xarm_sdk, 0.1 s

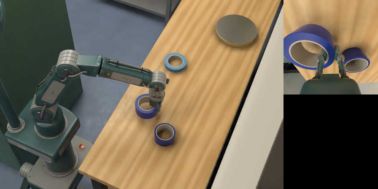R 200 -491 64, 0 -1 -100, 0 -100 1, 15. Base. Camera -717 -837 1570, 52 24 -82, 42 -91 1
arm.set_servo_cartesian([200.1, -490.7, 63.7, 179.6, -0.2, 0.1])
arm.set_gripper_position(183)
base.move(0.0, 0.0, 0.0)

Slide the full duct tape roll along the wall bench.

arm.set_servo_cartesian([181.7, -487.8, 46.0, 179.8, -0.1, 0.1])
arm.set_gripper_position(0)
base.move(0.1, 0.0, 0.0)
